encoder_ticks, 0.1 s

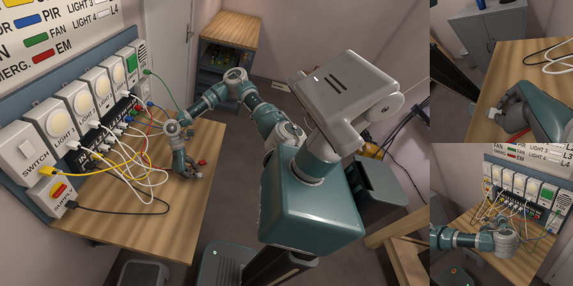R joints 95 60 -123 105 -51 70 143, 326 -194 23, -68 -15 -72, 11 95 -30, 1, tips 14 33 123, 18 54 123, 6 44 70, -10 41 61, -21 40 56. Torso joints 695. Base. Camera 253 312 738, 3 -71 -71, -97 -19 15
3125,2732,653,3241,1463,2842,3674,1,14,33,123,18,54,123,6,44,70,-10,41,61,-21,40,56,695,0,0,2048

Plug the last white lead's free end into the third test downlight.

3134,2735,655,3247,1465,2850,3681,0,18,61,111,21,32,112,6,44,67,-10,41,59,-20,41,54,695,0,0,2048
